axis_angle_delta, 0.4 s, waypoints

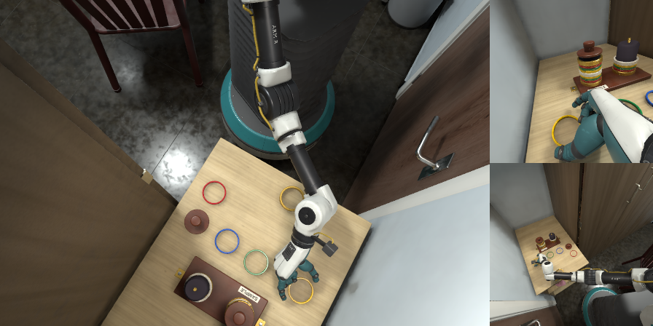R 664 -513 34, 71 -10 -69, -14 -99 -1, 55, tips 15 -1 124, 15 95 125, 6 43 74, -10 40 66, -22 39 59. Base. Camera 516 -596 1080, -19 15 -97, 59 81 1

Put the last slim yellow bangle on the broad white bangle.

position: 0.0 0.0 -2.1; rotation: -0.67 0.74 0.00 0.5; gripper: 4.5; thumb: 0.1 0.7 0.0; index: 0.0 -0.5 0.0; middle: 0.0 0.0 -0.1; ring: 0.0 0.1 -0.1; little: 0.0 0.0 0.0
base: 0.0 0.0 0.0
